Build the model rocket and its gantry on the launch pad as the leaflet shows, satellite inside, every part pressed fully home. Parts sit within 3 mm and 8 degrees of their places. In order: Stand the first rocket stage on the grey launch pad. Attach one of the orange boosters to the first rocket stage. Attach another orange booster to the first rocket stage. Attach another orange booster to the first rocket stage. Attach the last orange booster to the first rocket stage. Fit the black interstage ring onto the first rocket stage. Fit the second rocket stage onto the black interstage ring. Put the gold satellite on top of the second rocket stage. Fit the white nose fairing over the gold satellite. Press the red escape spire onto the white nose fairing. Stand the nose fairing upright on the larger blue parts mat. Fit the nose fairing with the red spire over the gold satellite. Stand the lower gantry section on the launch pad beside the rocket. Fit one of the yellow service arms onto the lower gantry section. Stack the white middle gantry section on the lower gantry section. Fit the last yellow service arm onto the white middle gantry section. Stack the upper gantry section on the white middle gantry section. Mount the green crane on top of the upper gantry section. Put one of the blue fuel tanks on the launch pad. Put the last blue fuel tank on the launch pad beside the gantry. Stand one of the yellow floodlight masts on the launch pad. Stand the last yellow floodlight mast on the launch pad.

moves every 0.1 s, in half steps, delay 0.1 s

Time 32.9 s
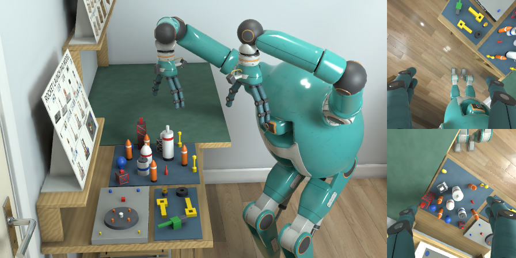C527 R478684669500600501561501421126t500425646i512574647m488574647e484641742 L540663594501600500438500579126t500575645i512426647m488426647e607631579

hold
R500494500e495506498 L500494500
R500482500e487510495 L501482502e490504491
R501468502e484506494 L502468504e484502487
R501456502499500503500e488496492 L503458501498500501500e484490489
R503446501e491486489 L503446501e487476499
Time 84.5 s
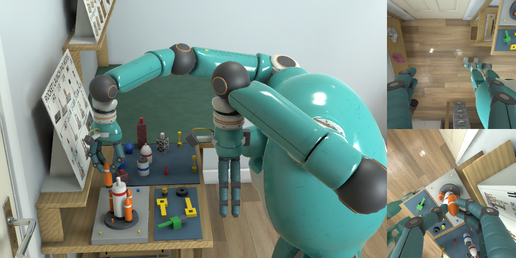C527 R441692557499600501411499545009t500487645i512515646m488512646e490631614 L516650470500600499500501600126t500575645i512426647m488426647e570624432

R501598502m500490496e494544502
R502566499
R500536500
hold
R500500500
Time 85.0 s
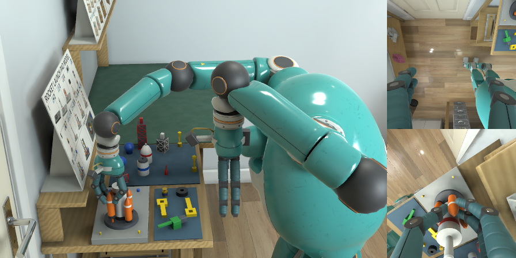C527 R441714557499600500411499545009t500487645i512515646m488513646e489642614 L516650470500600499500501600126t500575645i512426647m488426647e570624432

hold
R501502502t500514494
R503504503501500502500
R506508504
R503510503
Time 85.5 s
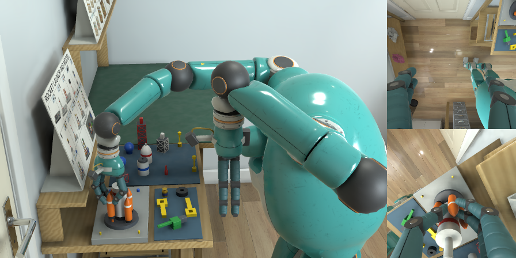C527 R442715557498600500411498545009t500487645i512515646m488512646e489642614 L515650470500600499500501600126t500575645i512426647m488426647e570624432

R501512502
R500514500
R500514500
R501510502
hold
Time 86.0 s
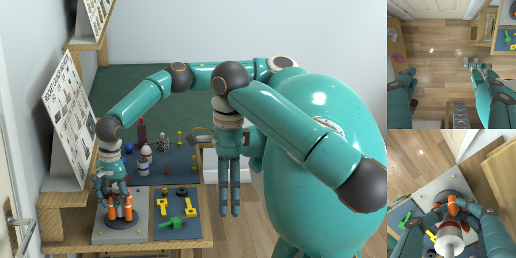C527 R442718557498600500411498545009t500487645i512515646m488513646e488644615 L515650470500600499500501600126t500575645i512426647m488426647e570624432

hold
hold
R500510500
R500518500
R502524499
R502530499502500499500
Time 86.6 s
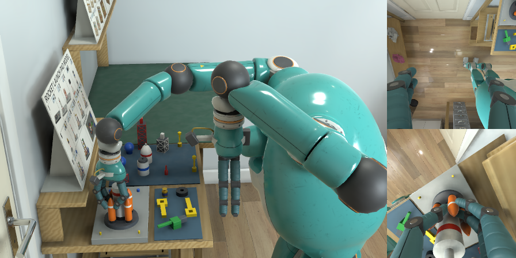C527 R442719557497600500411498545009t500487645i512515646m488512646e489645615 L516650470500600499500501600126t500575645i512426647m488426647e570624432

R501528502t500515493i500488496m500489496
R501524502t500516492i500487495m500487495
R501508502t500518492i500485495m500486495
R501492502t500520491i500484494m500485494
R500490500t500522489i500482493m500483493
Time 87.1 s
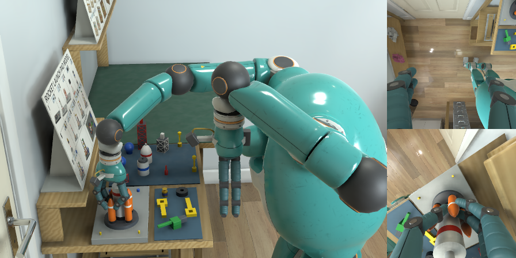C527 R442719557497600501411497545009t500488644i512515646m488512645e489645614 L516651470501600499500501600126t500575645i512426647m488426647e570624432

Rt500521489
Rt500520490i500483493m500484493
Rt500519491i500484494m500485494
Rt500514494i500488496m500489496
R501498502t500505498i500496499m500496499
R501502502t500499500i500501500m500501500
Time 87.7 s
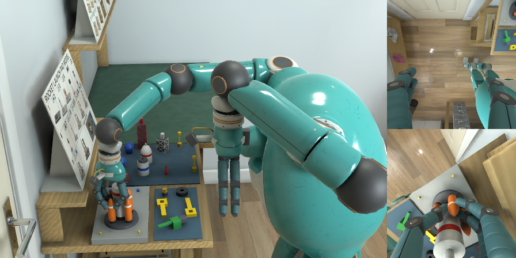C527 R442719557498600501411498545009t500487645i512515647m488512646e488645614 L515650470500600499500501600126t500575645i512426647m488426647e570624432

Rt500498500i500502500m500502500
Rt500497499i500503499m500503499
Rt500497499i500504499m500504499
Rt500493500i500507500m500508500
R502502499i500505500
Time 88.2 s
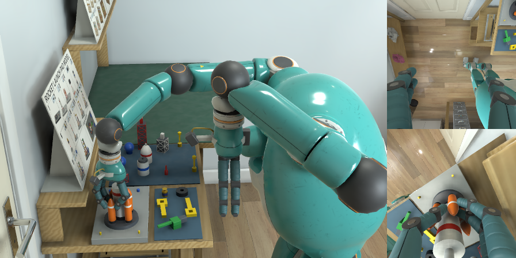C527 R442719558498600501411497545016t500484645i512519646m488515646e489645615 L516650470500600499500501600126t500575645i512426647m488426647e570624432

Ri500501501m500504501
Ri500499500
hold
R500488500t500491500i500508500m500509500
R501464502t500484500i500515500m500516500
R510432509m500514500e501450522
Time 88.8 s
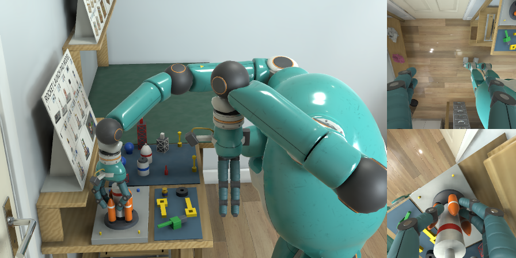C527 R442718557498600501411498545029t500476645i512523647m488523647e488645615 L515650470500600499500501600126t500575645i512426647m488426647e570624432

R524410520e503432542
R543406538500502500500e507428567
R563420555499504498500e512434588
R575438568498506496500
R582452573500506496500
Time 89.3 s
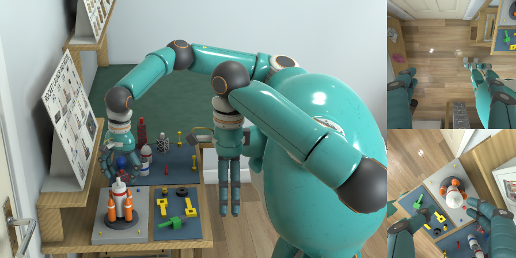C527 R451697565497600501411497546057t500462645i512537647m488536647e490628629 L516650470500600499500501600126t500575645i512426647m488426647e570624432

R585454576500506496500
R588456577500508496500
R586460578500508496500e548462590
R588460577500506496500
R585478575501506497500
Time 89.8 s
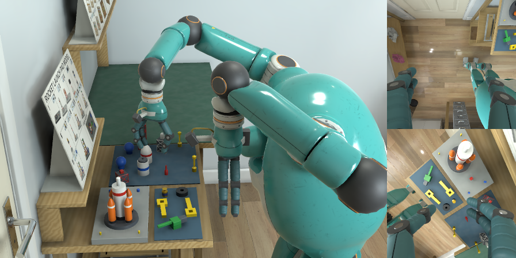C527 R473684586499600500414499552057t500462645i512537647m488537647e499617656 L516650470500600499500501600126t500575645i512426647m488426647e570624432

R582514573501506497500
R562556558498504496500
R534594533
R511616510501502497500e479548502
R504624500e469552489
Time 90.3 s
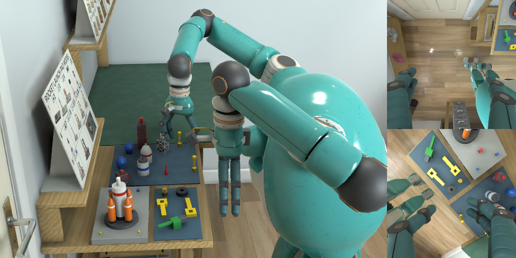C527 R491692602500600500417500555057t500462645i512537647m488537647e509619674 L516650471500600499500501600126t500575645i512426647m488426647e570624432

R502624499e468560488
R501620502e473566488
R501602502e477560488
R501580502e484548489 L500500500
R502550499
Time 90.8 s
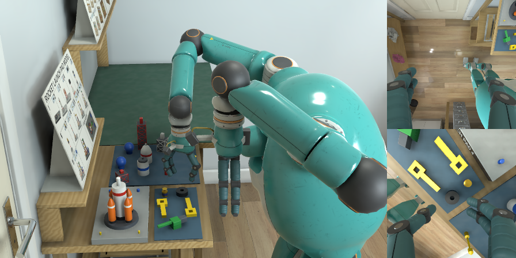C527 R492724603501600501417501556057t500462645i512537647m488537647e501635670 L516650470500600499500501600126t500575645i512426647m488426647e570624432

R500518500
R500504500
hold
hold
R501508502t500508500i500492500m500491500
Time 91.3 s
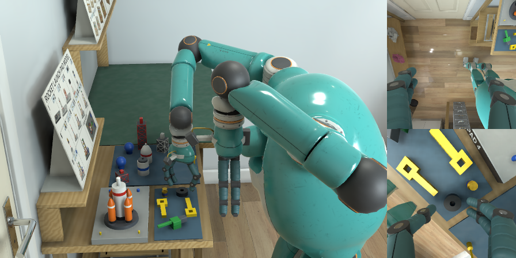C527 R492731603501600500417501556057t500462645i512537647m488537647e500639669 L516650470500600499500501600126t500575645i512426647m488426647e570624432

R500516504t500512500i500488500m500488500
R499524503t500512500i500488500m500488500
R500524500501498502500t500502500i500498500m500498500
R502520499t500507498i500494498m500494498
R500512500500500500500t500501500i500499500m500498500
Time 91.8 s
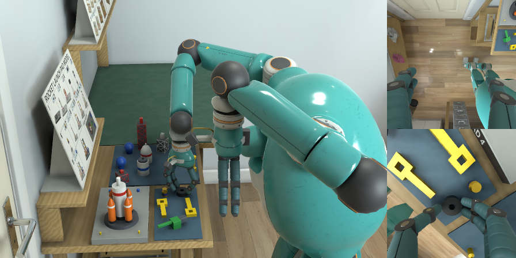C527 R492735603500600501416500555037t500472645i512527647m488526647e500642669 L515650470500600499500501600126t500575645i512426647m488426647e570624432

Rt500508499i500493499m500493499
R500502500t500513497i500490498m500489498
Rt500517494i500488496m500487496
Ri500489497m500487496
Rt500517495i500488497m500486496
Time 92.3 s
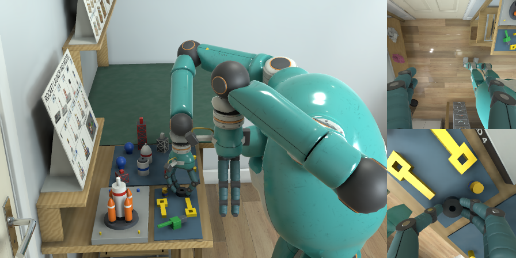C527 R492736603501600500417500555030t500476645i512523646m488523646e499643669 L516650470500600499500501600126t500575645i512426647m488426647e570624432

Rt500511497i500492498m500490497
R498498501t500514496i500490498m500488497
R495478498t500515495i500489497m500487496
R489454490t500514496i500490498m500488497
R472432475t500511497i500493498m500490498
R455418461500502500500t500510497m500491498e489452470
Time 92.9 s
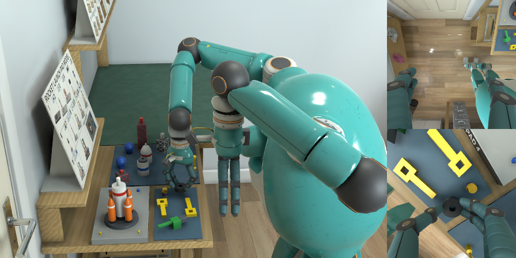C527 R490730602501600500417500555030t500476645i512523646m488524646e500640669 L516650470500600499500501600126t500575645i512426647m488426647e570624432

R442416447500504500500
R435422441500504500500t500509497i500494498
R430424439500504500500
R430426439500504500500m500492498
R430426439500504500500
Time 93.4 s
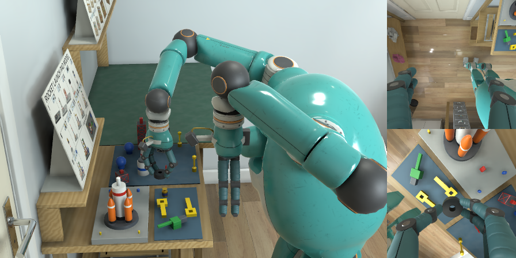C527 R473708587501600500419500558031t500475645i512523646m488524647e495630657 L516650470500600499500501600126t500575645i512426647m488426647e570624432

R430426439500506500500
R430426439m500491497e487474420
R430430439501504502500
R430454439501504502500t500510497i500493498
R434486444500504500500t500511497
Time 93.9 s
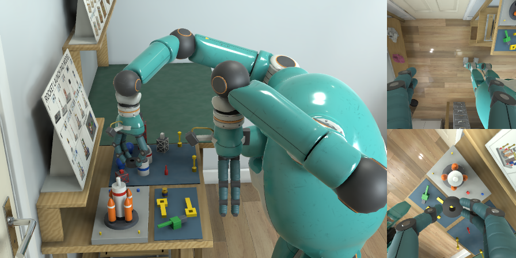C527 R455689570501600501421500561030t500475645i512523646m488523646e492624637 L516650470500600499500501600126t500575645i512426647m488426647e570624432

R455518463t500513496i500491498m500489497
R480538485t500515495i500490497m500488496
R493530499t500513496i500491498m500489497
R498510501t500510497i500493498m500491498
hold
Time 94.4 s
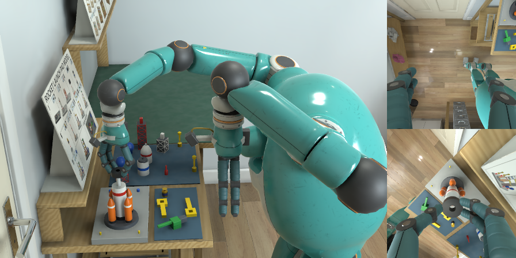C527 R447694563501600501422500562030t500476645i512523646m488523646e489630623 L515650470500600499500501600126t500575645i512426647m488426647e570624432

Ri500494498
hold
R499506503
R499510503498500501500
R501512502
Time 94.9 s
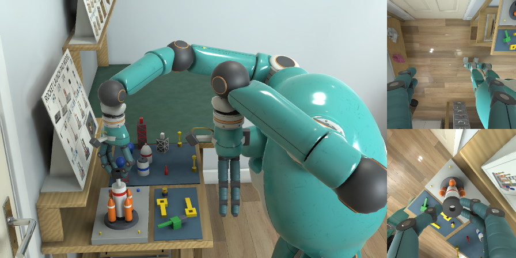C527 R447695563501600501422500562030t500476645i512523646m488524647e489630624 L516650470500600499500501600126t500575645i512426647m488426647e570624432

R500510500
R500512500
R500514500
R500510500
hold
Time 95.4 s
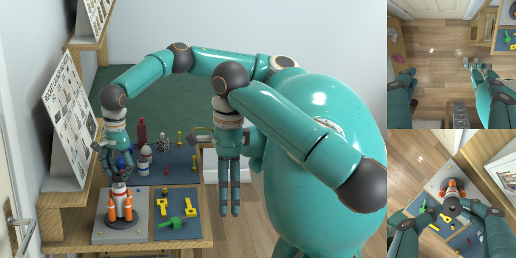C527 R447698563500600500422500562030t500476645i512523646m488524647e489632625 L516650470500600499500501600126t500575645i512426647m488426647e570624432

hold
R500510500
R500522500
R500526500
R500522500
R500512500
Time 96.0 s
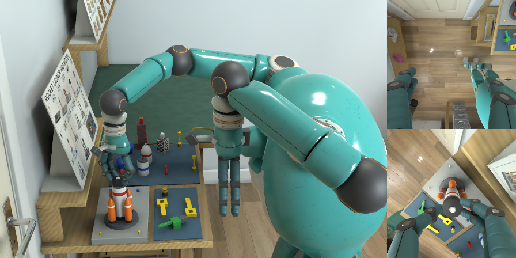C527 R447702563501600500422501562030t500476645i512523646m488524647e489634625 L515650470500600499500501600126t500575645i512426647m488426647e570624432

hold
Rt500512496i500492498m500489497
R500504500t500513496i500491498m500488497
Rt500511497i500493499m500490498
Rt500503499i500498499m500497499
Rt500499500i500501500m500501500
Rt500498500i500502500m500502500
Rt500497500i500503500m500503500
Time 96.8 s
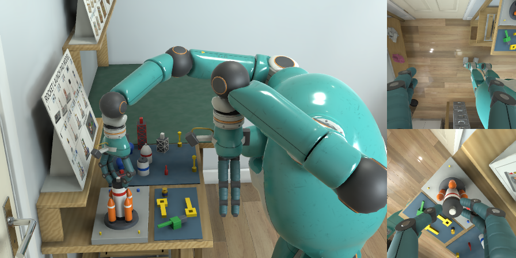C527 R447703563500600500422500562033t500474645i512524646m488525647e489635625 L516650470500600499500501600126t500575645i512426647m488426647e570624432

Rt500496500i500505500m500504500
Rt500493500i500507500m500507500
Rm500505500
hold
hold
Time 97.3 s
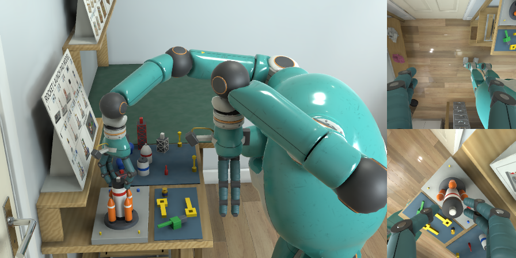C527 R447703563500600500422500562047t500467645i512531646m488532647e489635625 L516650470500600499500501600126t500575645i512426647m488426647e570624432

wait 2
R502480514t500495500i500506500m500505500e503480512
R506462534
R511468571m500505500
R517494606
R519512625499502498500e521494615
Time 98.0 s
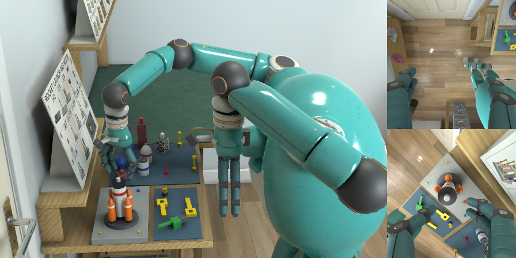C527 R448698571500600500422500562056t500462645i512536646m488536647e490630633 L516650470500600499500501600126t500575645i512426647m488426647e570624432

R520520627e531494611
R521526628
R521526628502502499500
R520526627
R520528627e554504585
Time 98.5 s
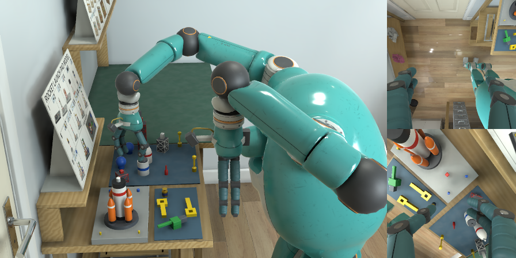C527 R453703605500600500423501563058t500462645i512537646m488537647e498630663 L516650470500600499500501600126t500575645i512426647m488426647e570624432

R520538622e555508576
R517548610e549514564
R512556573
R506550539
R501530513
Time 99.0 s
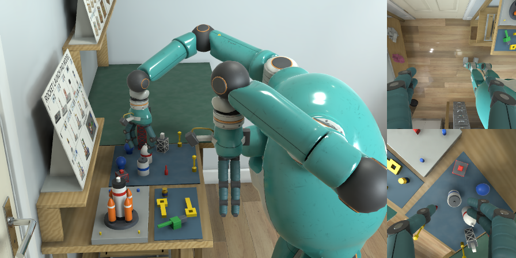C527 R458714634501600500423501564058t500462645i512537646m488537647e511633682 L516650470500600499500501600126t500575645i512426647m488426647e570624432

R500510504
hold
hold
R500518500t500508500i500492500m500492500
R500534500503502501500t500512500i500488500m500488500
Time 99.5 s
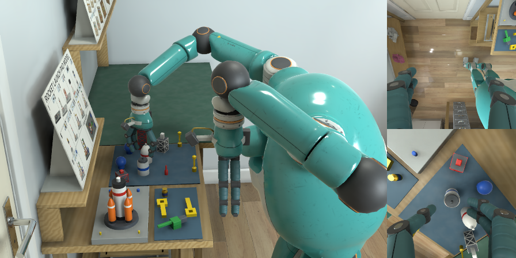C527 R458718636501600500423501564058t500462645i512537646m488537647e511635682 L516650470500600499500501600126t500575645i512426647m488426647e570624432

R500548500t500512500i500488500m500488500
R500548500t500501500i500499500m500499500
R501540502t500509498i500493499m500492498
R500524500t500499500i500497500m500496500
hold
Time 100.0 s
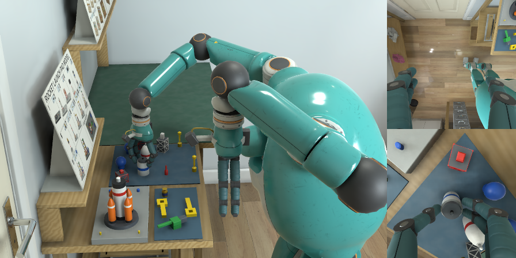C527 R458729636501600501423500564034t500474645i512526646m488525646e509640681 L515650470500600499500501600126t500575645i512426647m488426647e570624432

R500504500t500505499i500497499m500497499
Rt500519494i500489497m500488496
Rt500523492i500484495m500484494
hold
R500500500t500520493i500484495m500484495
R500496500t500519494i500485496
R500476500m500485496
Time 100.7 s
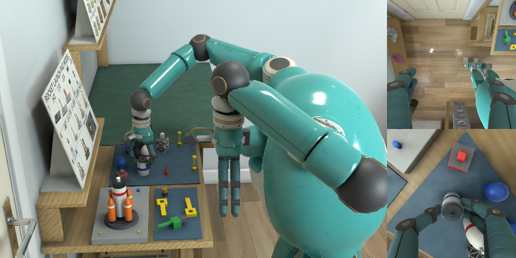C527 R458730636500600501423500564030t500476645i512523646m488523646e509641681 L516650470500600499500501600126t500575645i512426647m488426647e570624432

R499450498t500518494e508470503
R499418492500502500500i500486496e509456500
R496398480499504498500t500517494m500486496e507454497
R492398456500506500500e495456483
R488410431500508500500
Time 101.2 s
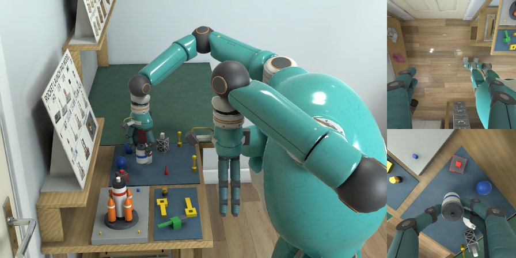C527 R457714634500600501424500565030t500476645i512524646m488523646e511633681 L516650470500600499500501600126t500575645i512426647m488426647e570624432

R484428409500508500500
R481444397500508500500t500516494i500487496
R482456388500508500500
R481458386500508500500e456480412
R484458387500508500500e460478408
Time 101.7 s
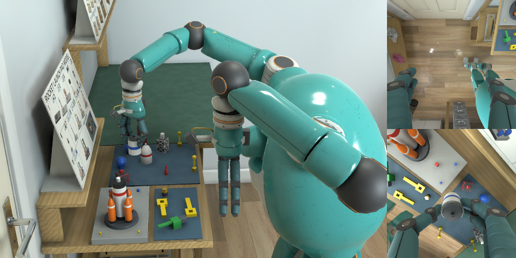C527 R453696610500600501429499571030t500476645i512524646m488523646e501626666 L515650470500600499500501600126t500575645i512426647m488426647e570624432

R483458390500508500500e466482406
R483462390500508500500e470488402
R482460388499508503500e479486396
R484472387501506502500
R485488395500504500500
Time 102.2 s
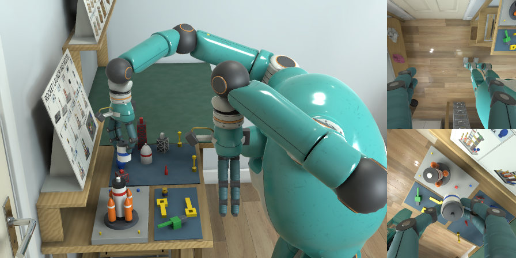C527 R449685580500600501435499576030t500476645i512524646m488523646e493622640 L515650470500600499500501600126t500575645i512426647m488426647e570624432

R488512427
R493530464
R497526488
hold
hold
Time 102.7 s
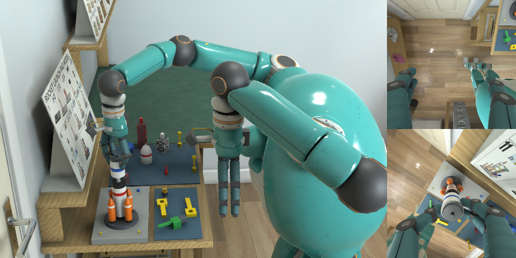C527 R447687563500600502436499577030t500476645i512524646m488523646e491626623 L515650470500600499500501600126t500575645i512426647m488426647e570624432

hold
R501504502
R499510503
R499512503
R500512500
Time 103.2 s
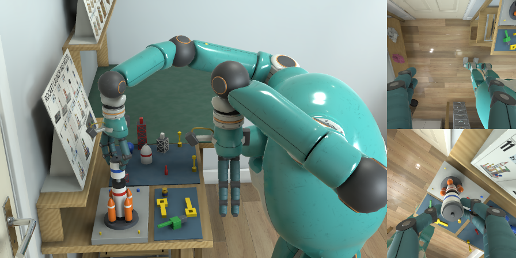C527 R447688563500600501436499577030t500476645i512524646m488523646e490626623 L516650470500600499500501600126t500575645i512426647m488426647e570624432

R500512500
R500514500
Rm500487496
hold
hold
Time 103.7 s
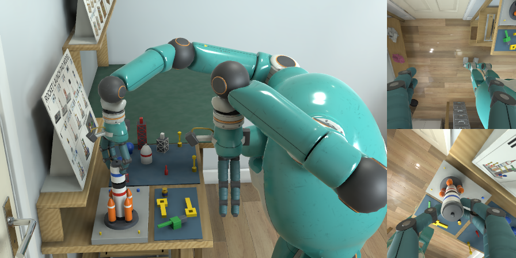C527 R447691563500600502436499577030t500476645i512524646m488523646e490628623 L515650470500600499500501600126t500575645i512426647m488426647e570624432

R500510500
R500522500
R500526500
R500528500502502499500
R500528500t500518494i500485496m500485496
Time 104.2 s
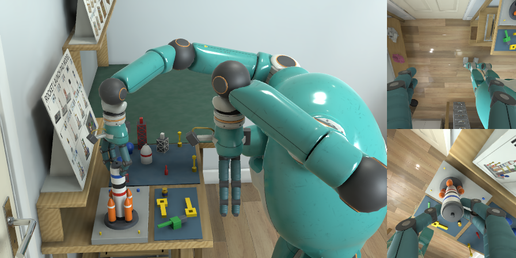C527 R447693563499600501436499577030t500476644i512523646m488523646e490629624 L516650470500600499500501600126t500575645i512426647m488426647e570624432

R500522500t500521492i500484495m500484495
R501506502t500523491i500482495m500482494e500496500
R501492502m500481494e502488499
R500490500
R500490500i500482494
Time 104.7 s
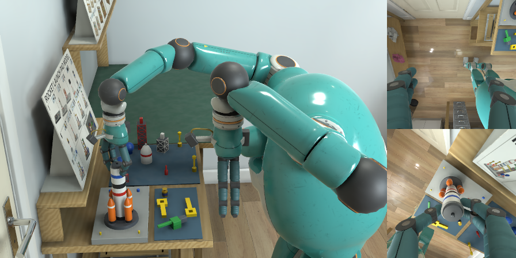C527 R447693563500600502437498578030t500476644i512524646m488523646e490628623 L515651470501600499500501600126t500575645i512426647m488426647e570624432

hold
Ri500483494m500483494
Rt500517494i500487496m500487496
R500496500t500506498i500496499m500496499
R500500500t500499500i500501500m500501500
Rt500498500i500502500m500502500
R500502500t500497500i500503500m500503500
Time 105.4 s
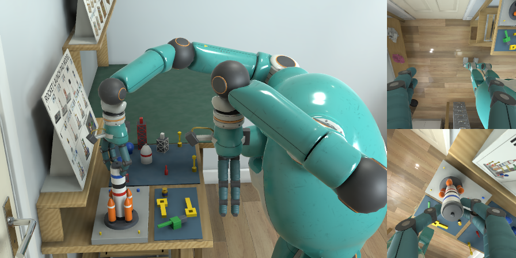C527 R447692563500600502437498578032t500475645i512524646m488524646e490628623 L516650470500600499500501600126t500575645i512426647m488426647e570624432

Rt500497500i500504500m500504500
Rt500494500i500506500m500506500
hold
hold
hold
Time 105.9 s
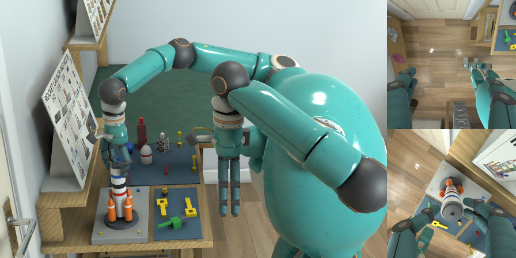C527 R447693563500600502437498578044t500469645i512530646m488530647e490628623 L516650470500600499500501600126t500575645i512426647m488426647e570624432

hold
R503476503t500503500i500496500m500496500
R512456512t500504500m500495500
R534464538i500495500m500495500
R559494566t500504500i500496500m500495500
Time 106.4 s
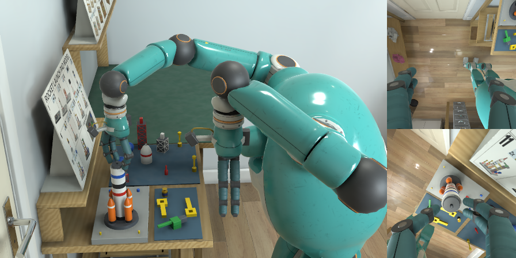C527 R449687565500600502437498578041t500470645i512529646m488528647e491625625 L515650470500600499500501600126t500575645i512426647m488426647e570624432

R567526580t500504500i500496500m500495500e517486606
R570552581497500499500i500496500e520498602
R569564579t500501500i500500501m500499500
R569564579t500506499i500495499m500495499
R565572574499502498500t500502501i500498500m500499500
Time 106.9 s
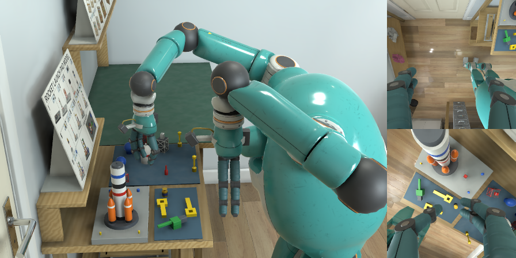C527 R467697587499600501437499578032t500474645i512525647m488523647e495623651 L515650470500600499500501600126t500575645i512426647m488426647e570624432

R557582567t500505499i500495499m500495499
R545596553t500499501i500500501m500501501
R530602535e501544523
R518588516e493540505
R507560506i500501500e492530497
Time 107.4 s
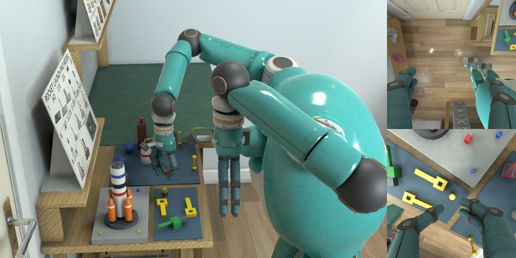C527 R479721601500600501438500578028t500477645i512522647m488521647e499632666 L515650470500600499500501600126t500575645i512426647m488426647e570624432

R501532502m500501500
hold
hold
hold
R500508500499502498500
R500520500
